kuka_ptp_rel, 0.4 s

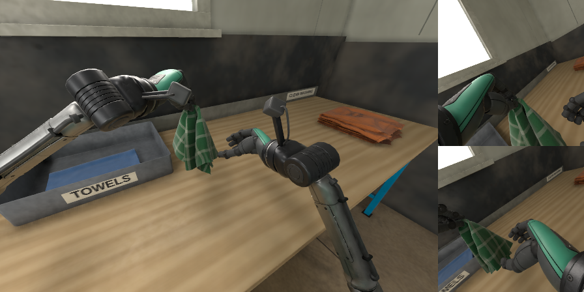R joints 36 13 -20 126 18 -73 79, 565 -21 205, 36 80 -48, 92 -39 4, 52, tips 15 14 124, 21 80 125, 4 80 125, -13 81 122, -28 83 109. L joints 77 45 -48 121 27 -62 59, 606 74 306, 62 -30 -72, -73 10 -67, 0, tips 17 -40 125, 20 -54 127, 4 -49 126, -13 -47 122, -27 -49 109. Torso joints 180. Base. Head 0 20. Camera 187 0 445, 85 0 -53, 0 -100 0

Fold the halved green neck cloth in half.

R: PTP_REL {A1 -0.27, A2 0.47, A3 -4.14, A4 2.56, A5 -5.88, A6 -3.88, A7 14.11}
R: GRIP(51.4)
L: PTP_REL {A1 0.15, A2 -0.01, A3 0.06, A4 0.02, A5 0.12, A6 -0.10, A7 -0.05}
